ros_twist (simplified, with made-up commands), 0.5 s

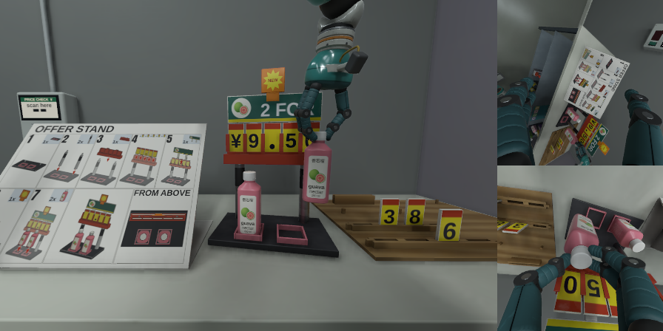R 315 -428 255, 18 -15 -97, 60 80 -1, 20, tips 0 -19 145, 12 19 146, -12 17 146. L 397 278 415, 56 -36 -75, 71 -25 66, 126, tips 0 75 145, 12 -74 147, -12 -74 147. Base. Head -46 6. Camera 172 -66 224, 69 -71 -11, -72 -70 0

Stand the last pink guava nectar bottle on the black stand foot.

right_twist: {linear: {x: 0.069, y: 0.057, z: -0.039}, angular: {x: -0.01, y: 0.00, z: 0.20}}
right_gripper: {position: 0.005}
right_thumb: {thumb_x: 0.000, thumb_y: 0.000, thumb_z: 0.000}
right_index: {index_x: 0.000, index_y: 0.000, index_z: 0.000}
right_middle: {middle_x: 0.000, middle_y: 0.000, middle_z: 0.000}
left_twist: {linear: {x: 0.000, y: 0.000, z: 0.000}, angular: {x: 0.00, y: 0.00, z: 0.00}}
left_gripper: {position: 0.126}
left_thumb: {thumb_x: 0.000, thumb_y: 0.000, thumb_z: 0.000}
left_index: {index_x: 0.000, index_y: 0.000, index_z: 0.000}
left_middle: {middle_x: 0.000, middle_y: 0.000, middle_z: 0.000}
cmd_vel: {linear: {x: 0.000, y: 0.000}, angular: {z: 0.000}}
head: {pan: 0.00, tilt: 0.00}
